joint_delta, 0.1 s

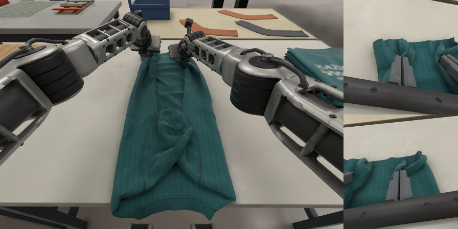R joints 81 -10 -96 10 -93 26 7, 772 -23 825, 78 24 -57, 29 -96 -1, 2. L joints 82 2 -78 27 61 -47 22, 758 89 839, 69 -10 -72, -15 -99 0, 3. Torso joints 282. Base. Head 0 48. Camera 118 0 1154, 67 0 -74, 0 -100 0

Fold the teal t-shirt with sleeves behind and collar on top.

R501497483490520505499498 L497503496509492505511501 T499 B500500500 E500501
